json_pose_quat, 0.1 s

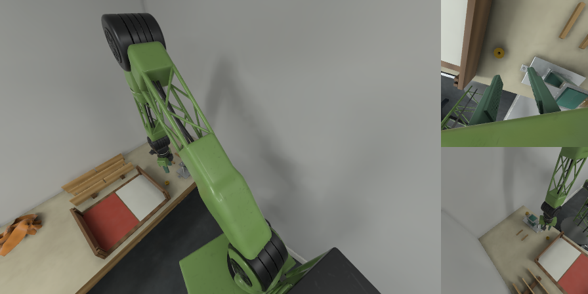R 703 137 121, 4 0 -100, 86 -51 3, 46. Camera 12 154 882, 63 -36 -69, -50 -87 0
{"arm": {"position": [0.703, 0.137, 0.121], "rotation": [0.008, 0.870, 0.493, 0.018], "gripper": 0.046}}

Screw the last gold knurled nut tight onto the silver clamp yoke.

{"arm": {"position": [0.695, 0.160, 0.102], "rotation": [0.007, 0.790, 0.613, 0.016]}}
